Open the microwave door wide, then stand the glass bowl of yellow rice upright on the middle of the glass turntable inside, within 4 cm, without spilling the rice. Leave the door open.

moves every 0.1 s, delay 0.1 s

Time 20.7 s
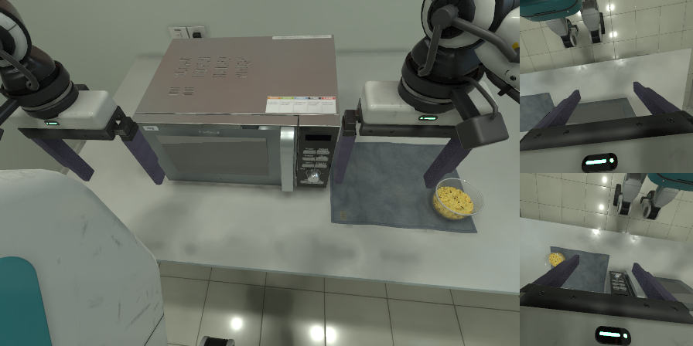C554 R541596313500600500401500510128e577546249 L430595319500600500401500510128e374541271

hold
R500497500 L500497500
R500490500e500491500 L500490500e500491500
R500482500e500482500 L500482500e500482500
R500477500e500478500 L500477500e500478500
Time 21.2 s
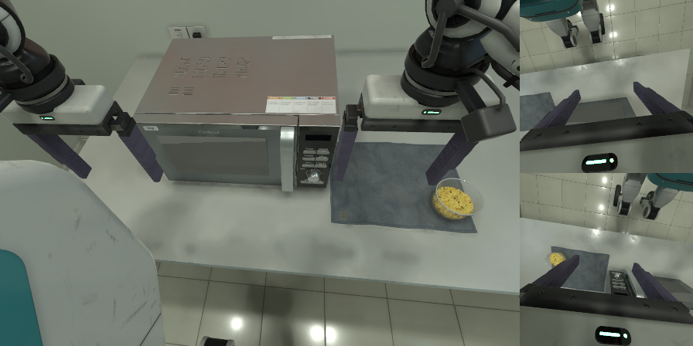C554 R541593313500600500401500510128e577545249 L430592319500600500400500510128e374540271

R500476500e499478500 L500476500e501478500
R500477500e499479500 L500477500e501479500
R500482500e501481500 L500482500e500481500
R500491500e502485500 L500490500e498485500
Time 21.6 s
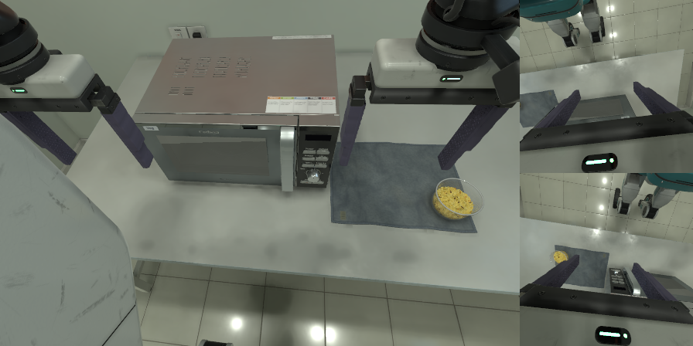C554 R541582313500600500401500510128e577535249 L430582319500600500401500510128e374530271

R500498500 L500498500
hold
hold
hold
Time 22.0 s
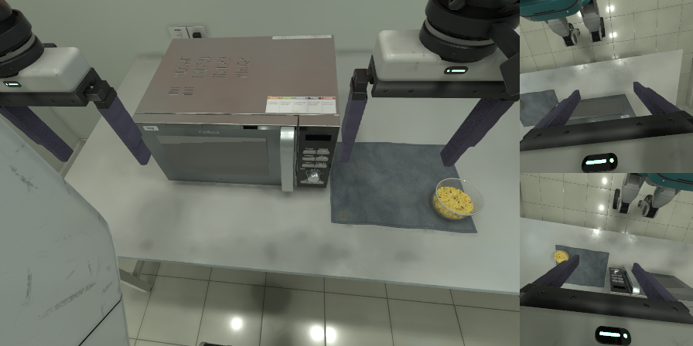C554 R541581313500600500401500510128e578531249 L430581319500600500400500510128e374526271

R500501500500501501500 L501500500500500499460
R502506503502503506500e513512499 L507504502500498496460e495506505
R506513507503507512500e525524497 L513510503499495492460e491512510
R509520511505513519500e535535490 L522516506498491488500e489515510
R510525515507517525500e542549483 L529520507497488483500e487516509
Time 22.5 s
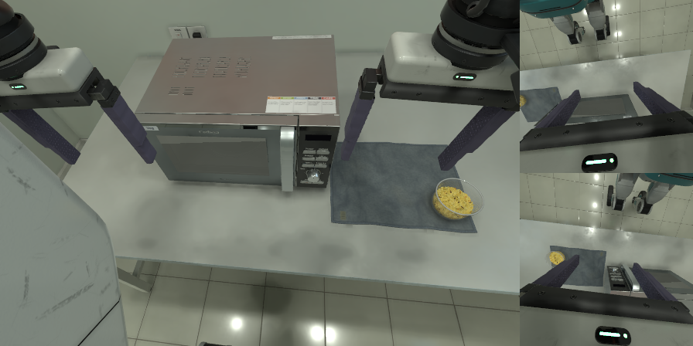C554 R542584314491600503402490515128e583536248 L433583319507600499400507506128e372529273

R511527516507520529500 L534524508496484479460e485518508
R511528518507522531500 L536527509494480478460e484520508
R512529519507524530500 L536527509491478478500e485521508
R513529519507525529500 L535527509489477478500e486521508
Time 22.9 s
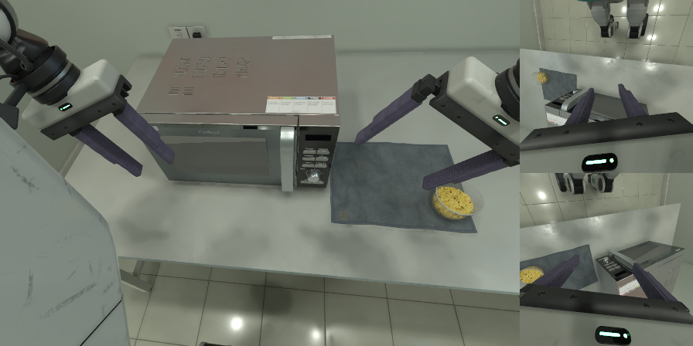C554 R547594320459589519419455536128e600559237 L446592322531595497406530486058e366537277

R515531519506526528500 L533526510489476479500e487521507
R518534520506528527500 L530526510488475481500e490519506
R521536519505530525500 L529525510487475482500e493516506
R524538517505531523500e498530463 L528525510487474483500e496513507
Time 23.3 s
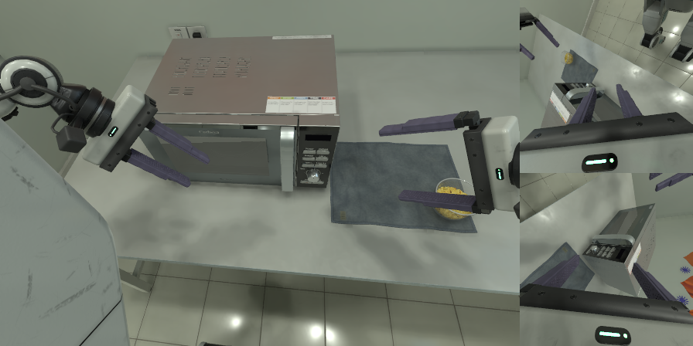C554 R554610330438558553472421554128e606582220 L462605326562578500435551444048e361545281

R529539514504532521500e496516466 L526526510487473484500e501509508
R535540511503534520500e495512471 L525526510486473485500
R538536507502534520500e494516479 L525526510486473486500
R539533503501532519500e494518483 L523526511487474488500
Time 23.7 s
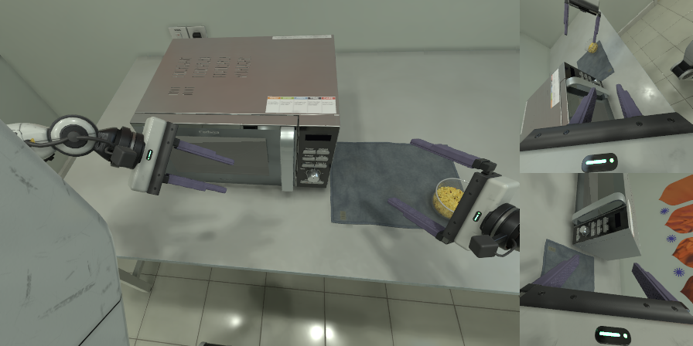C554 R567627336456535583527417549128e604592206 L474616331577563513476546415048e362549285

R530524500501523515500 L516520508491480491500
R520515499501514510500 L509513505495487494500
R516511499500511508500e500499500 L506510504496490496500
R515511499500510508500e503490504 L506509504496491497500
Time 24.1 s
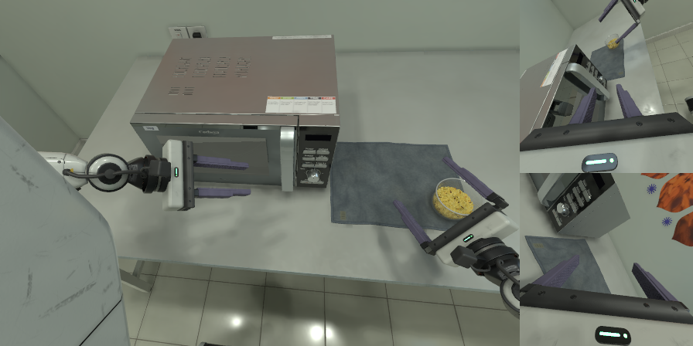C554 R580638336482525595560427531128e602600200 L482625334579555527509534406048e370548290

R513510499500509508500e504488506 L507509503496491497500
R514510498500510508500e504488507 L507510504496490497500
R524517498501516515500e506482517 L512516507494484494500e526502515
R535527497503522523500e508477532 L518524510491476491500e537511524
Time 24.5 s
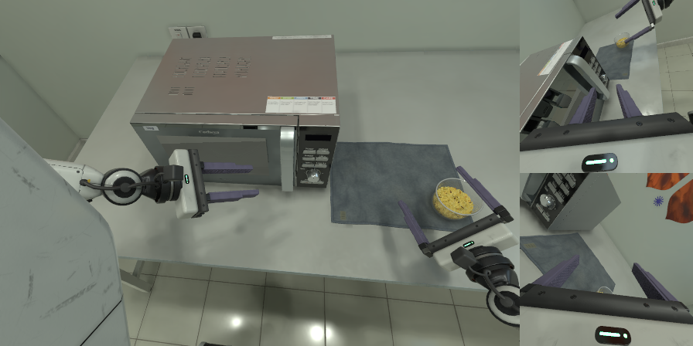C554 R586642335494523597573435520128e603596202 L485629336577553535525527407048e377546293

R539535495505525527500 L520531512490471491500e540526529
R538537493506527528500 L519532512491469492500e537542530
R531537489508526526500e499504552 L516531511494471493500e539545526
R525537486510523523500e495517544 L514528509496474494500e541539519
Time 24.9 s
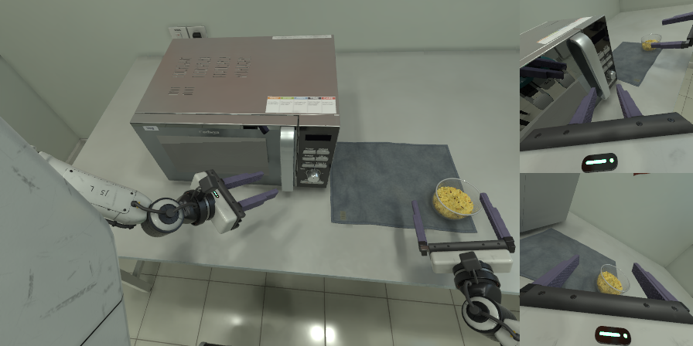C554 R602656332521518596594468486128e606588220 L493641340564551558563508423048e394557305

R517534485509519519500e494522532 L511521506498480496500
R509523489507513512500e495518519 L508515504499486497500
R504510493504508506500e497511509 L504507502499493498500
R501503497 L501502501
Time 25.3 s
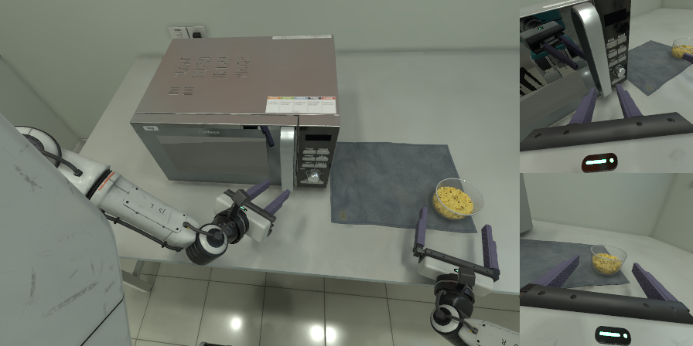C554 R610669326542514590591498458128e604596234 L498651343547550573584500446048e409571310

hold
hold
L505506508
L509511517
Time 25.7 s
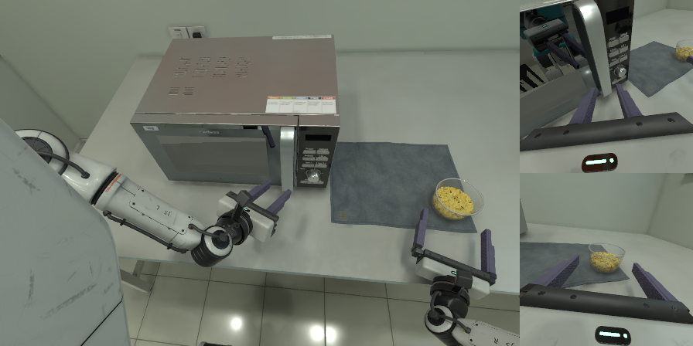C554 R610670326544514589589500455128e604597235 L498652344546550573585500447048e410572310

L512515520500499500500
L512515521
L510513518
L507509514
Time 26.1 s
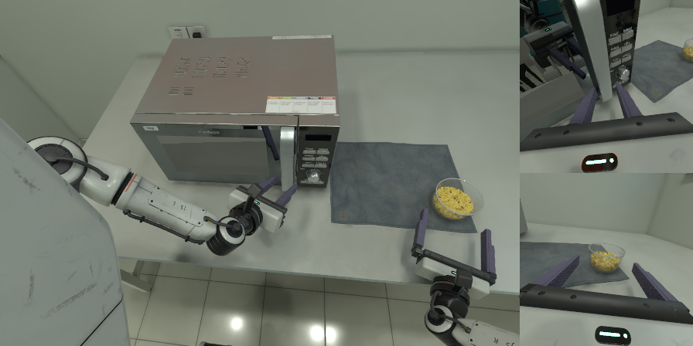C554 R610670326544514589589500455128e604597235 L504658352545550574586500448048e415578310

L504504507
L502501502
hold
L500500500500500500460
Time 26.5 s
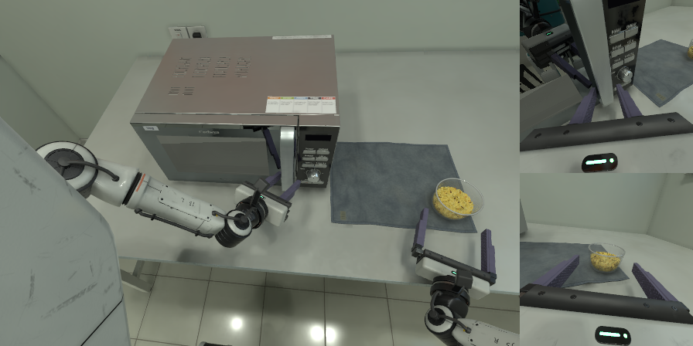C554 R610670326544514589589500455128e604597235 L506660356545550574585500448048e416580310

L499500500500500500460
L499500500500500500460
L500500500500500500460
hold
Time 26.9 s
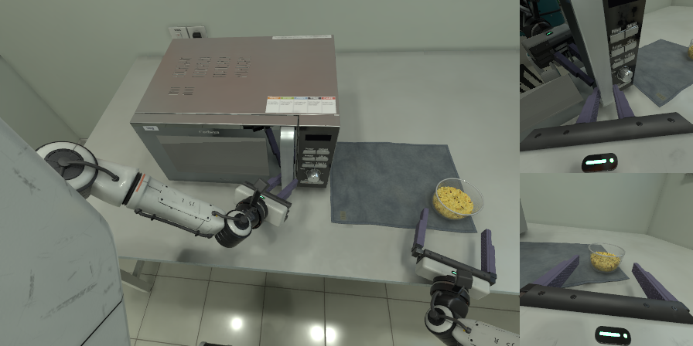C554 R610670326544514589589500455128e604597235 L505660356545550574585500448032e416580310

hold
L500500498500501500500
L499500490500503500500
R500500500 L496500480500506500500
L491500464500511500500e473504501
L487500456500513500500e466507500
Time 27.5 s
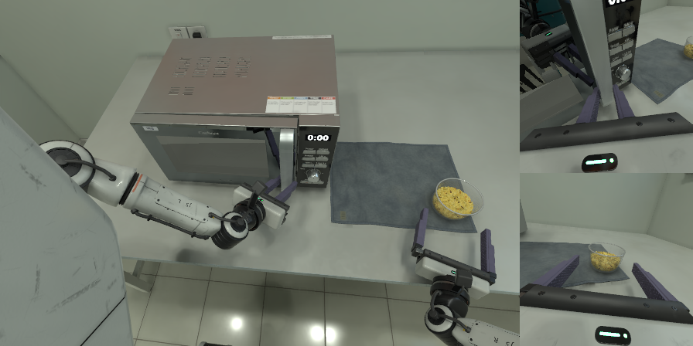C554 R610670326544514589589500455128e604597235 L505660352548550572583500444032e414580311

L483500453500514500500e463503498
L479500450499515500500e455510494
Re500500500 L476500450499515500500e445517489
L473500452499515500500e443517483
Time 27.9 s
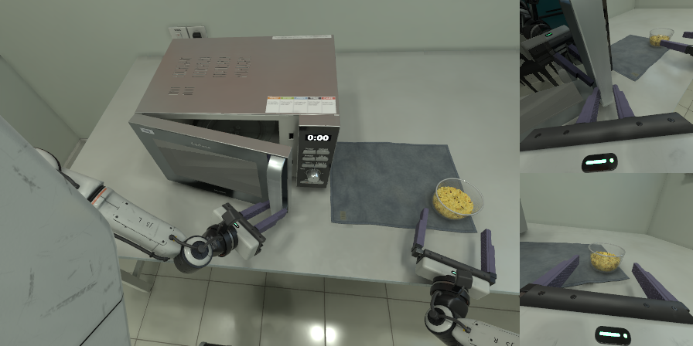C554 R610670326544514589589500455128e604597235 L497660332563550559568500427032e395583310

L472500455499515500500e439518475
L471500459499514500500e443514470
L470500463500513500500e454498472
L470500466500512500500e459491471
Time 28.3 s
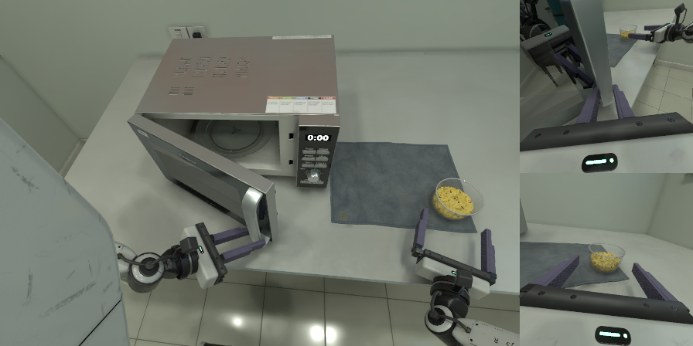C554 R610670326544514589589500455128e604597235 L484660313576550542549500413032e369590300

L470500469499511501500e459494465
L469500470499511501500e461495460
L467500472500511500500
L466500473500511500500
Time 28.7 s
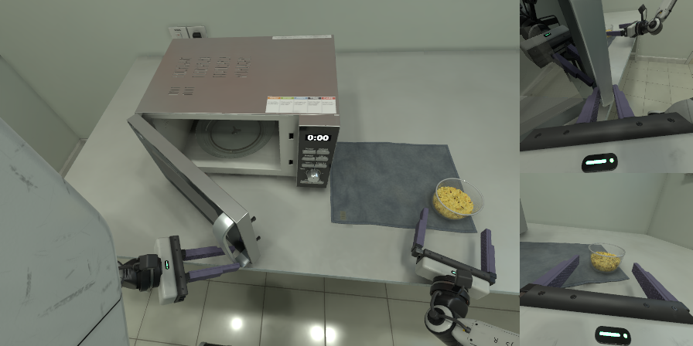C554 R610670326544514589589500455128e604597235 L469660300583550526530500405032e350587284

L465500475500510500500
L465500476500510500500
L464500478499511501500
L462500479499511501500
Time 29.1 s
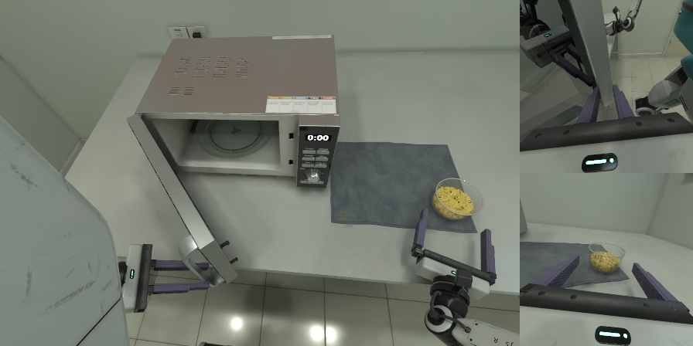C554 R610670326544514589589500455128e604597235 L454660290586549510512500401032e336588259

L461500481500511500500
L459500482500511500500
L456500484500512501500
L453500486499514501500e498498484
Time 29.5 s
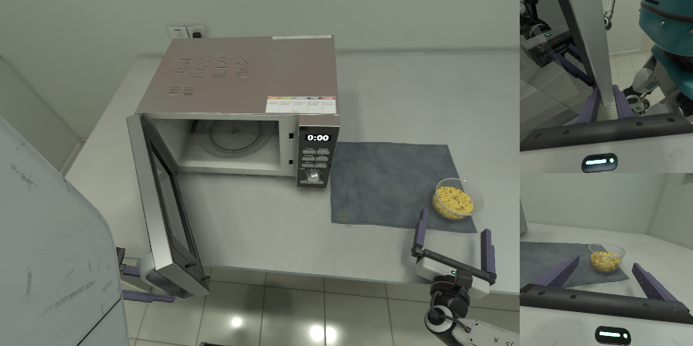C554 R610670326544514589589500455128e604597235 L435660283587550494493501400032e331588242

L450500488499515500500e499497493
L447501491499515500500
L446501494499515501500
L446501497500515501500
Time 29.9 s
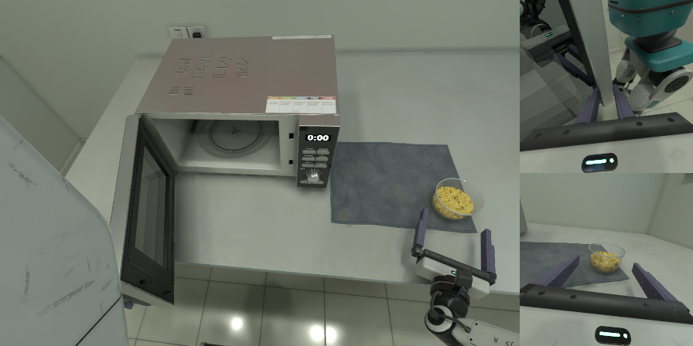C554 R610670326544514589589500455128e604597236 L413660280583549474470501405032e331587239

L449501500500515501500
L453501502500514501500
L463501502500511501500
L474500500500507501500
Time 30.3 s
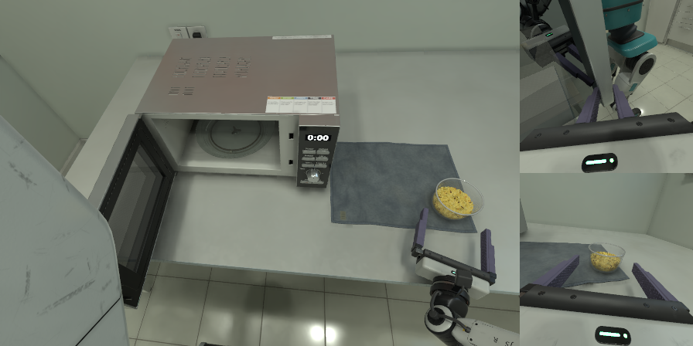C554 R610670326544514589589500455128e604597236 L391660282575550456449501414032e332587248

L486500498500504501500
hold
hold
hold
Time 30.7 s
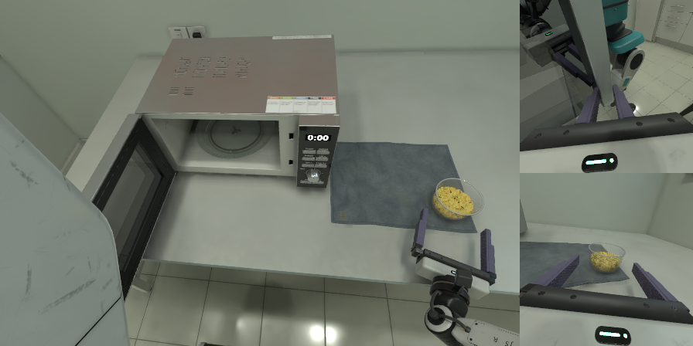C554 R610670326544514589589500455128e604597236 L384660284571550451443501418032e333587252

L500500499500500500500
hold
hold
hold
L500500500
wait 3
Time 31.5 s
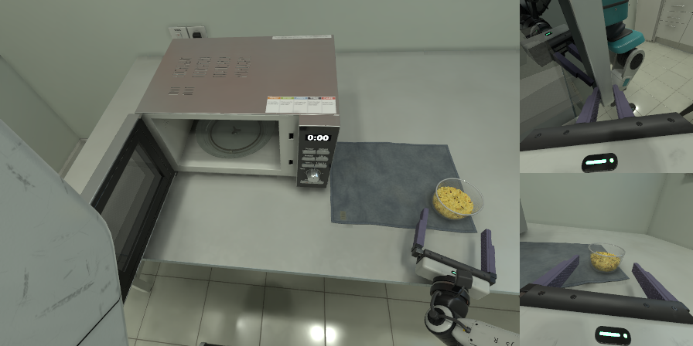C554 R610670326544514589589500455128e604597236 L384660284571550451443501418032e333587252

R504501508 L500500500500500500516
R508503518e498506504
R510504525e497509505
R513505527e496509509
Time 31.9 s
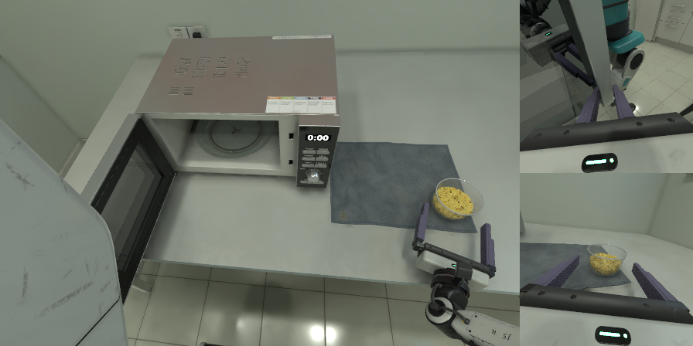C554 R612671331544514589589500455128e603598237 L384660284571550451443501418032e333587252

R513504528
R512504527
R509503522
R507503514
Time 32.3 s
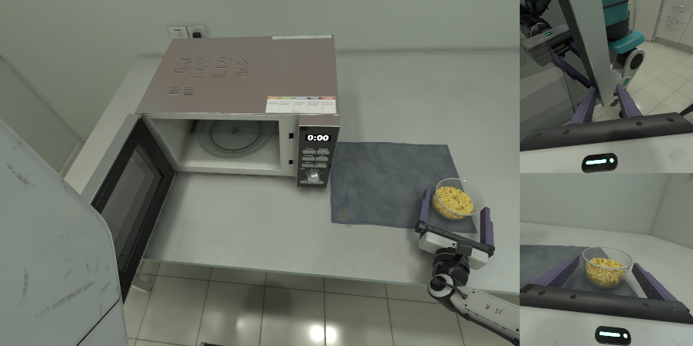C554 R618673343544514589589500455128e601601242 L384660284571550451443501418048e333587252

R504501507
hold
hold
R500500500500500500474
hold
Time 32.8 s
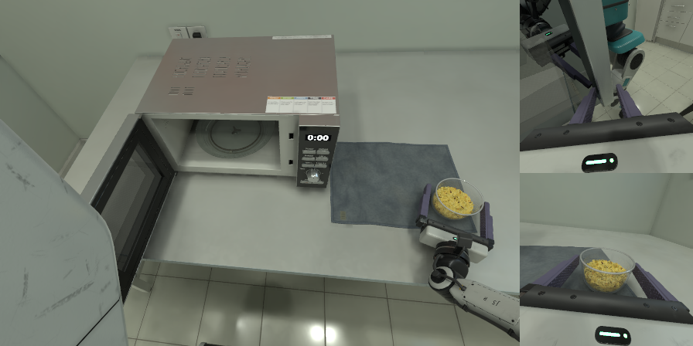C554 R620673346544514589589500455128e600602244 L384660284571550451443501418048e333587252

hold
hold
hold
hold
L499499500
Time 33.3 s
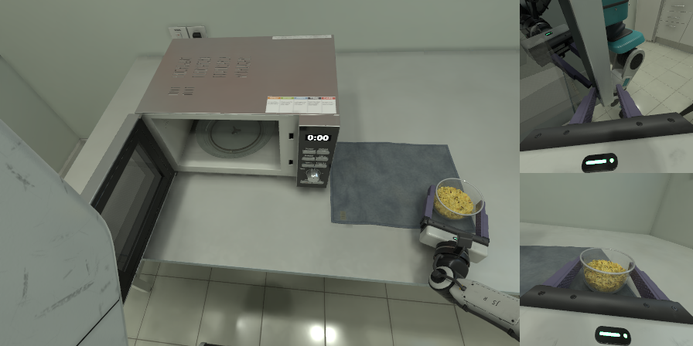C554 R619673346544514589589500455108e600602245 L384660284571550451443501418048e333587252

R500495499500500500492 L493495502499500500500
R500490499 L486491505499499500500
R500483501 L484487508500494500500
R500480501 L485484511500489500540
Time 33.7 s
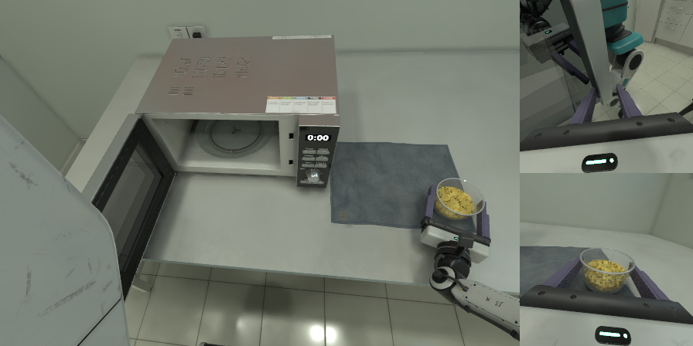C554 R619672345544514588589500455108e601601243 L381658285572550451444500417048e333587252

R500479500 L488484512500487500540
R500483500 L491486510500486500540
L494489508500488500540
R500497500 L496492505500492500540
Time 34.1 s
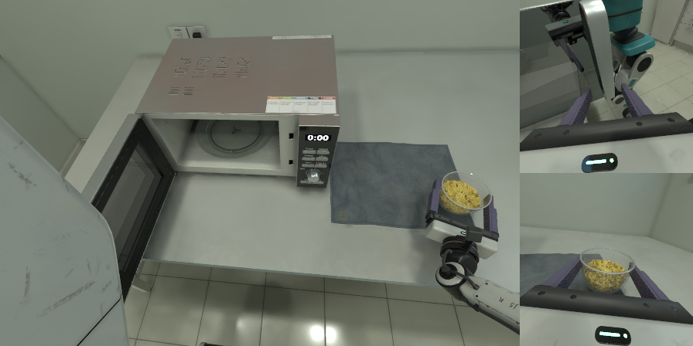C554 R619664346544514588589500455108e603597239 L376651290580550466461500408082e332586245

R500499500 L498496503500496500528
hold
hold
R489497497500496500500 L500500500
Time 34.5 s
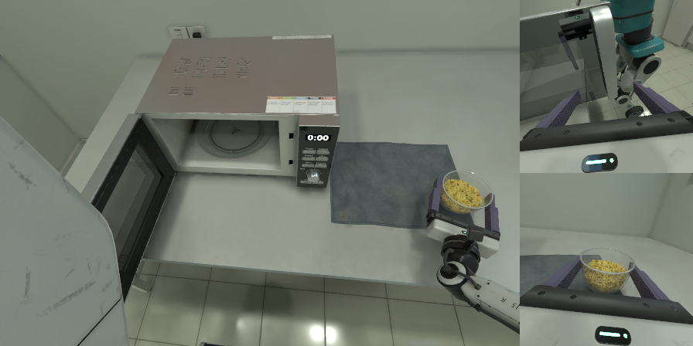C554 R619664346544514589589500455108e603597239 L375649291582550472468500405128e331586241

R476495494500492500500
R464493492501488500500
R454492490501484500500
R450492488500482500500
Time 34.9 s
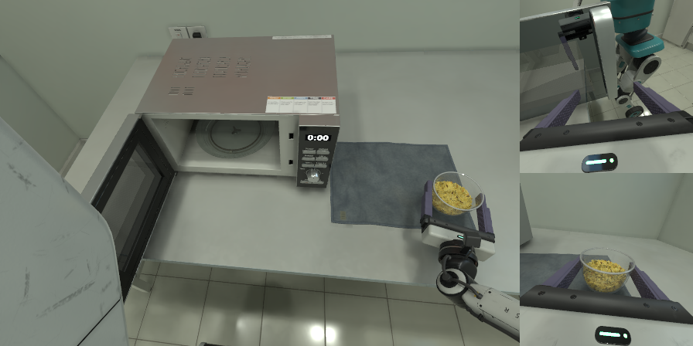C554 R610662344534514593594500466108e604596235 L375649291582550472468500405128e331586241

R447492487500482500500e503492488
R445491487501482500500
R444491488501482500500
R445492489500483500500
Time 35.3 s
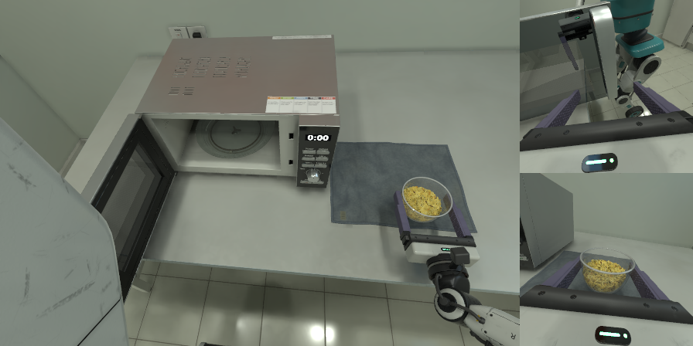C554 R586659339508514599600500492108e605593229 L375649291582550472468500405128e331586242

R444492491500484500500
R443493492500486500500
R443494493501487500500
R444494495501488500500e498503516
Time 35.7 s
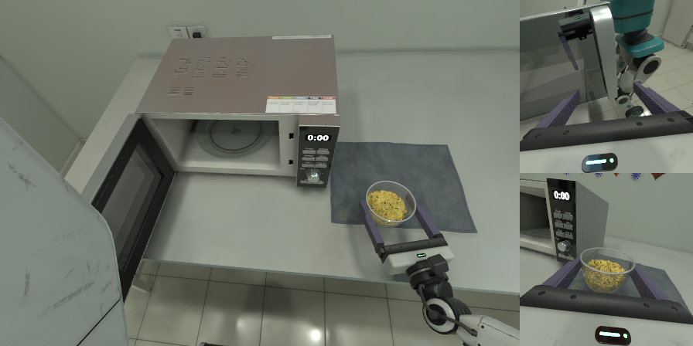C554 R562656335484514598599500516108e606593228 L375649291582550472468500405128e331586242

R444494497500490500500
R445494499500491500500
R445496500500492500500
R446496501500494500500e489511533
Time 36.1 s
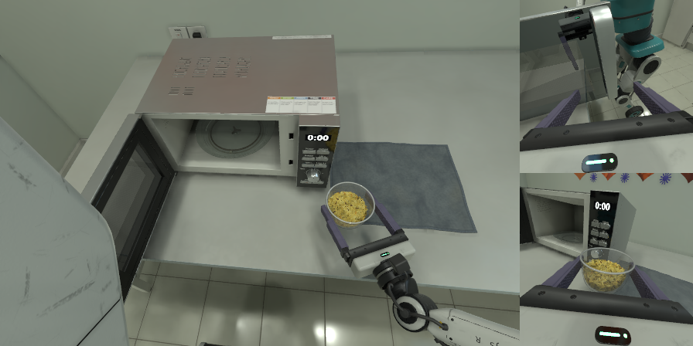C554 R537653334469514594595500531108e604595236 L375649291582550472468500405128e331586241

R446496502500495500500e485511538
R446496504500495500500
R446496505500495500500
R447496508500495500500
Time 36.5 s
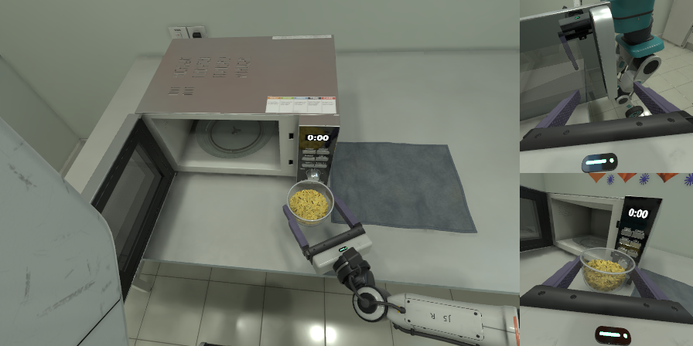C554 R513652336462514591592500539108e598601253 L375649291582550472468500405128e331587241

R449497511501496500500e470511539
R450497514501497501500e465510539
R452497519500498501500
R455497526
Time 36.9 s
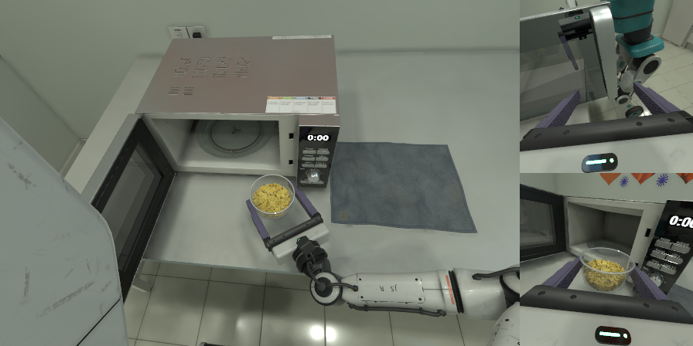C554 R490651341457513589590500544108e585607270 L375649291582550472468500405128e331586241

R461497532500501500500
R470497540500503500500
R479498546500505500500e466499521
R488499550500507500500e467498518
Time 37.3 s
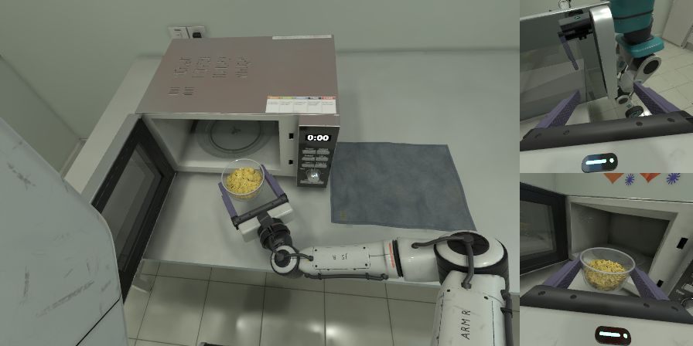C554 R472650356458514590591500542108e568610283 L375649291582550472468500405128e331586241

R493499552500508500500e470499514
R495499551500507500500e470500512
R496500548500506500500e470500510
R496501544500504500500
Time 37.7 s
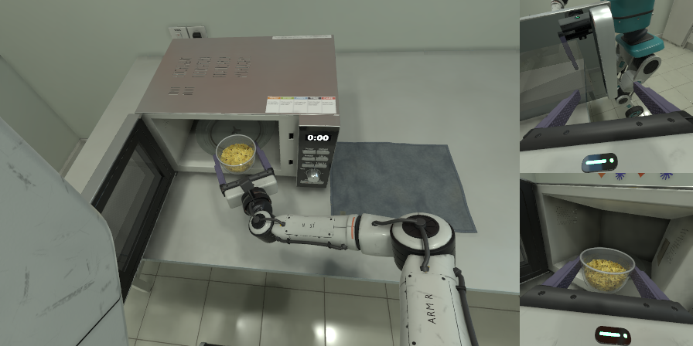C554 R468650378468514594595500533108e553610290 L375649291582550472468500405128e331586241

R495502540500503500500
R495503537
R495503534
R496502530
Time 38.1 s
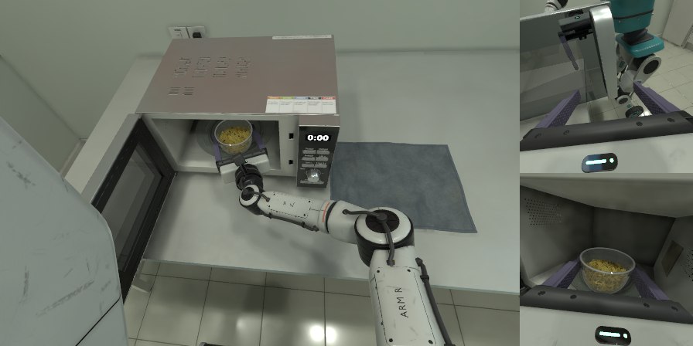C554 R465652397472514595596500528108e540611293 L375649291582550472468500405128e331586241

R496502525
R498503521
R499503518
R500503515
